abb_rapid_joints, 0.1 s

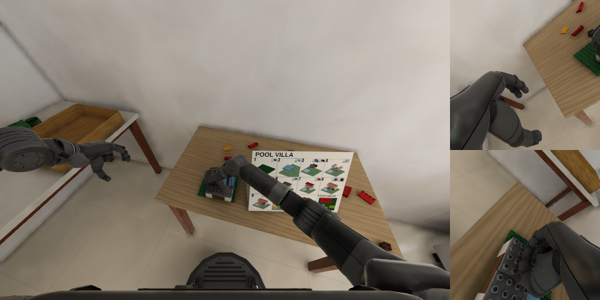R joints 38 10 -56 74 57 -58 -36, 442 60 58, 1 0 -100, 22 98 0, 0, tips 18 36 107, 19 52 108, 7 44 74, -10 40 66, -22 39 60. L joints 6 107 -18 126 81 -36 26, 374 369 313, 0 0 -100, -97 26 0, 68, tips 15 -5 124, 24 -89 126, 6 -88 125, -10 -40 66, -21 -39 60. Torso joints 375. Base. Head 0 47. Camera 72 3 727, 68 0 -73, 0 -100 0
T_ROB_R: MoveAbsJ [38.3,10.1,-56.5,74.0,56.6,-58.3,-35.6], vmax, fine, tool0;
T_ROB_R: g_MoveTo 0.0;
T_ROB_R: Set_thumb [17.6,35.6,106.8];
T_ROB_R: Set_index [19.5,51.6,108.2];
T_ROB_R: Set_middle [6.5,43.7,74.3];
T_ROB_R: Set_ring [-10.3,40.4,66.4];
T_ROB_R: Set_little [-21.7,39.3,59.5];
T_ROB_L: MoveAbsJ [6.1,106.7,-18.3,125.7,80.6,-36.1,26.3], vmax, fine, tool0;
T_ROB_L: g_MoveTo 68.2;
T_ROB_L: Set_thumb [15.0,-5.4,124.3];
T_ROB_L: Set_index [24.1,-88.9,125.7];
T_ROB_L: Set_middle [6.3,-88.2,125.1];
T_ROB_L: Set_ring [-10.0,-39.9,65.9];
T_ROB_L: Set_little [-21.1,-39.4,59.8];
Set_torso [375.3];
Set_base [0.0,0.0,0.0];
Set_head [0.0,47.0];

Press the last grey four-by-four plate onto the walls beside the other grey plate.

T_ROB_R: MoveAbsJ [38.0,9.7,-56.6,72.5,56.8,-57.3,-36.8], vmax, fine, tool0;
T_ROB_R: Set_thumb [17.6,39.6,106.8];
T_ROB_R: Set_index [19.5,50.9,108.1];
T_ROB_R: Set_middle [6.5,43.7,74.5];
T_ROB_R: Set_ring [-10.3,40.4,66.5];
T_ROB_R: Set_little [-21.4,39.3,59.5];
T_ROB_L: g_MoveTo 68.1;
T_ROB_L: Set_thumb [15.0,-4.8,124.3];
T_ROB_L: Set_index [24.2,-89.7,125.4];
T_ROB_L: Set_middle [6.3,-88.1,125.1];
T_ROB_L: Set_ring [-10.0,-39.9,65.8];
T_ROB_L: Set_little [-21.6,-39.3,59.3];
Set_base [0.0,-0.1,0.0];
